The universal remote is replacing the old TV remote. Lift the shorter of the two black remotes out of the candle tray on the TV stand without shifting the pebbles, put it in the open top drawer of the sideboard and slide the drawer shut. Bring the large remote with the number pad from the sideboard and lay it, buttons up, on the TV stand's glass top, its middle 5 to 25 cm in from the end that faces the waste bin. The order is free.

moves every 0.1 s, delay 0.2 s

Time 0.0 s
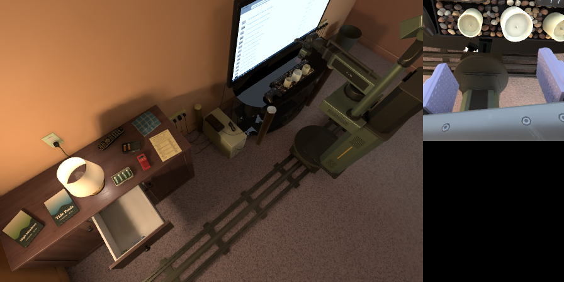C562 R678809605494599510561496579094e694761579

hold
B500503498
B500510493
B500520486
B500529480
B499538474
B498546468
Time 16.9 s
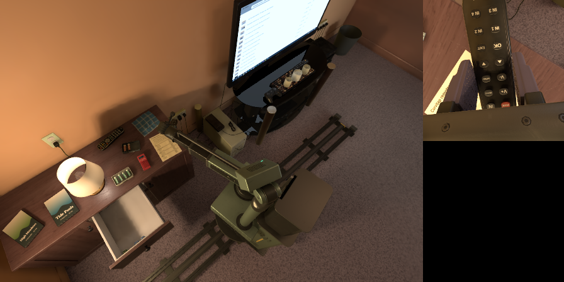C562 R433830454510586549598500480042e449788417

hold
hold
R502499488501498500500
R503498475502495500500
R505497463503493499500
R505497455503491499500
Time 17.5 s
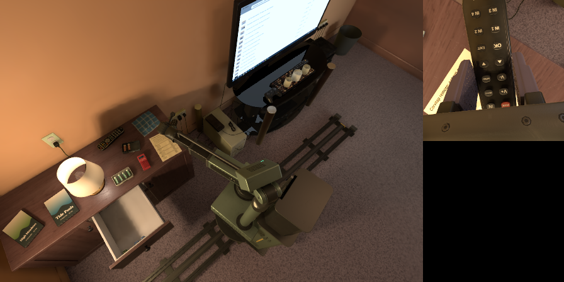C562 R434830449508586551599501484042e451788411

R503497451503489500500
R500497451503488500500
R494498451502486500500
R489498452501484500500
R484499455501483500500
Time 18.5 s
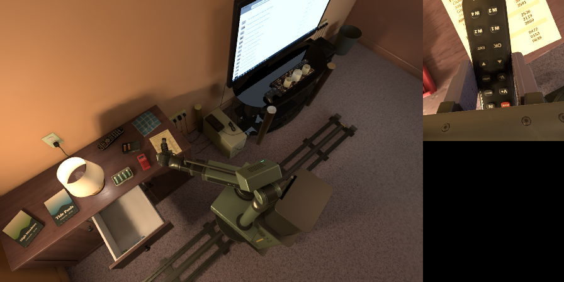C562 R426828402481582554594499534042e459788368

R474501466499482500500
R474501466499483499500
R473501465499483499500
R473500464498482500500
R473501464498482500500
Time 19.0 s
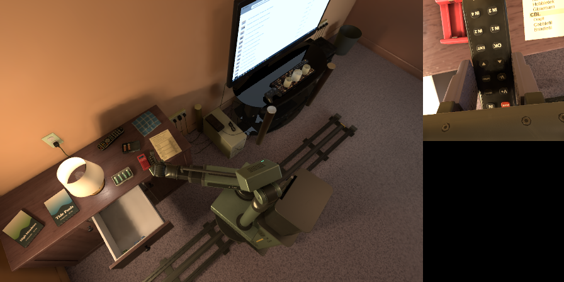C562 R412828382465583544577499563042e453788357

R472501463499482500500
R471501460499482499500
R471501459499483499500
R471501458499483499500
R471501457499484499500
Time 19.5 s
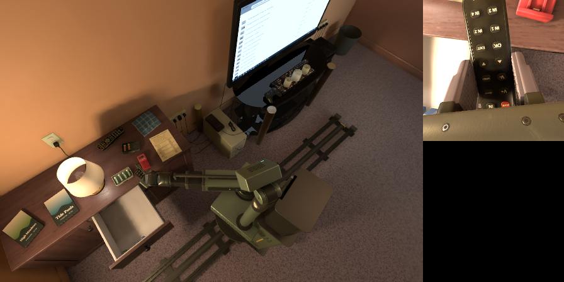C562 R397829361454584529552499585042e443788346

R471501456499485499500
R471501456499486499500
R472501456499486499500
R473501457499487499500
R476501463499489499500
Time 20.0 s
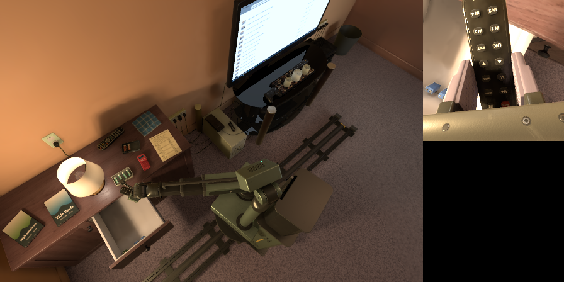C562 R382830337450585514525499597042e430788332

R481501471499492499500
R487500480499494499500
R492500487
R496500494500498500500
R498500498
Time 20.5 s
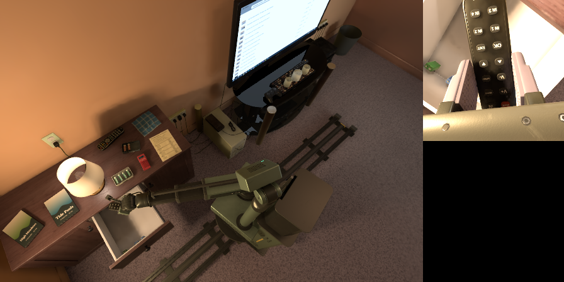C562 R372830320450587505509500600042e420788322

hold
hold
hold
R500503500e501503500
R500507500e501508500
R500512500e501513500
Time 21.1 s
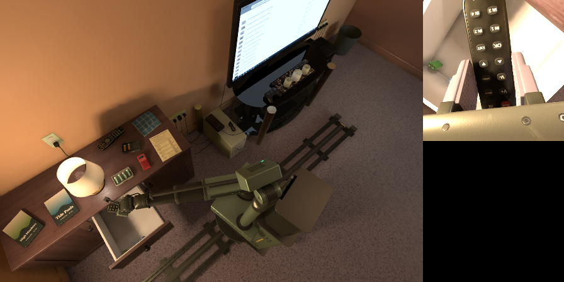C562 R371830320450587504508500600041e420788322

R500517500e501517501
R500521500e500520501
R500525500e499521501
R501527500e498522501
R500527500e499521500
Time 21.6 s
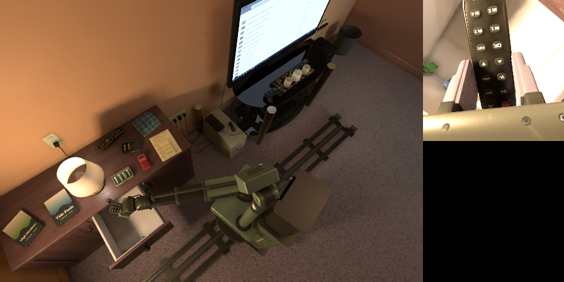C562 R371840320451587504508500600041e420798322

R500527500e499521500
R500526500e500521500
R500525500e501521500
R500527500e500521500
R500527500e500521501
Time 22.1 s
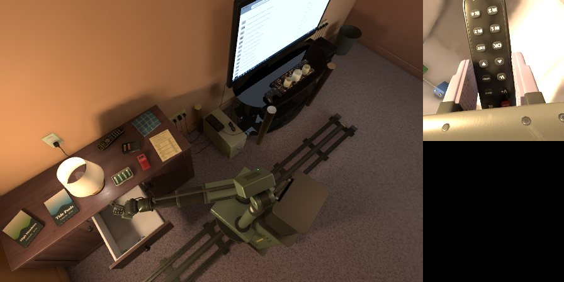C562 R371853320452587504508500600041e419810322

R500526500e500521501
R501526500e501521500
R501525500e501521500
R500526500e500521500
R500527500e499521500
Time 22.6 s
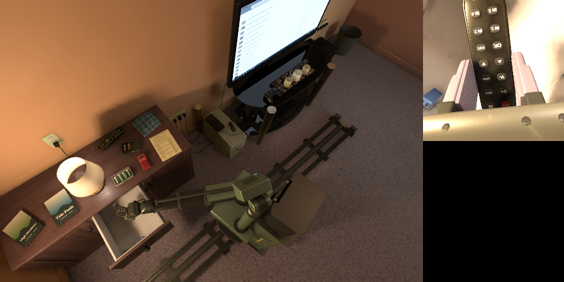C562 R371867320452587504508500600041e419823322

R500527500e499521500
R500525500e500521500
R500525500e500521500
R500526500e500521500
R500525500e500521500
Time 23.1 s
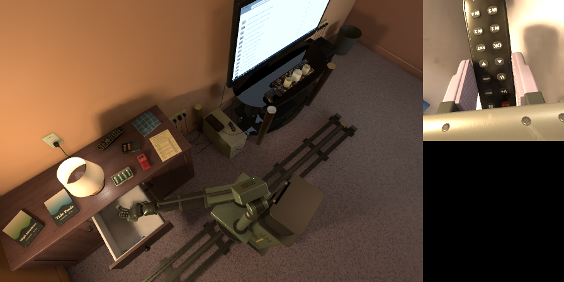C562 R371878320452587504508500600041e419835322

R500521500e502521500
R500516500e503518500
R500509500e501510500
Re500503500
R500500500
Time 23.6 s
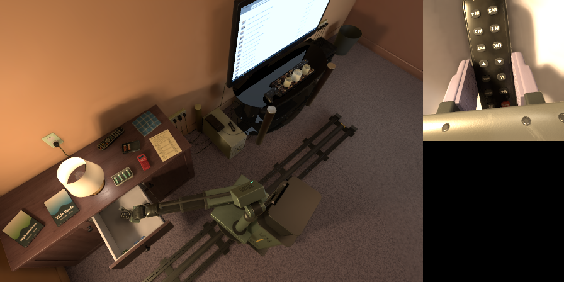C562 R371888320450587504508500600041e420845322

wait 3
R500501500
R500502500
R500502500
R500503500
R500504500
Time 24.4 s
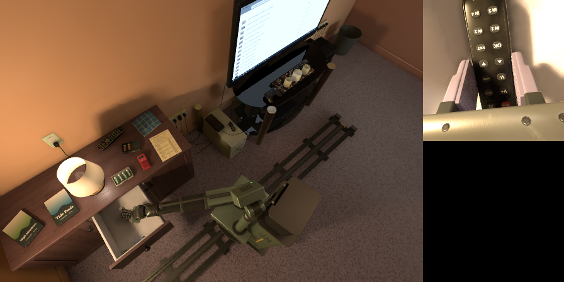C562 R371888320450587504508500600041e420846322

R500504500
R501504500
R500500500500500500500e500500500
hold
hold
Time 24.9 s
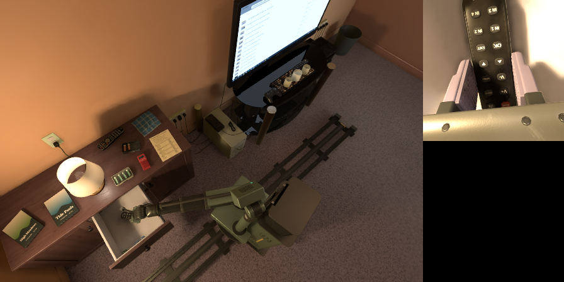C562 R371889320449586504508500600041e421847322

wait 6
R500500500500500500521
hold
hold
hold
hold
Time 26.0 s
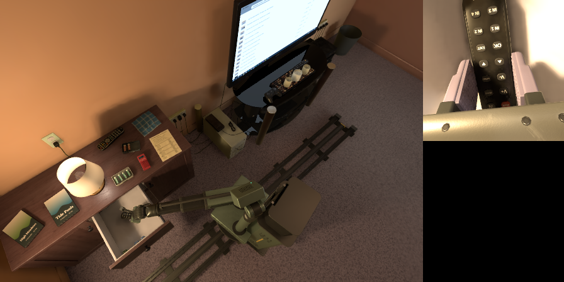C562 R371889320450586504508500600052e420847322

hold
hold
R500496500e500496500
R500490500e500490500
R500484500e500484500
R500479500e501481500
